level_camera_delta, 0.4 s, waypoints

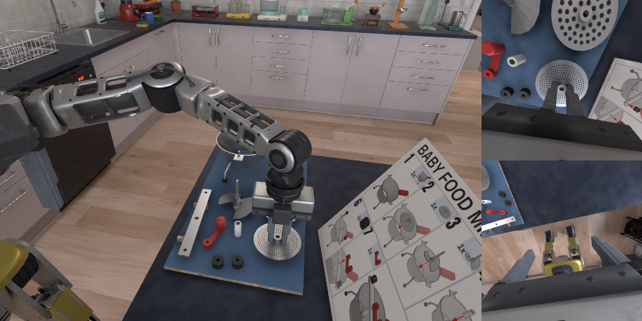R -213 217 181, 0 100 0, -18 0 -98, 110. L 85 476 421, 0 100 0, 99 0 -14, 17. Base. Camera 1438, 1 57 83, 100 -2 0

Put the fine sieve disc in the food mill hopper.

R500500500 L476413615500500500483 B500500500
